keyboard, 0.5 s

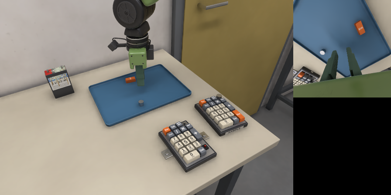R -40 409 561, 0 100 0, 2 0 100, 26. Base. Camera 452, -3 65 76, 100 5 0

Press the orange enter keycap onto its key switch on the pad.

> a37 f16 w56 q16
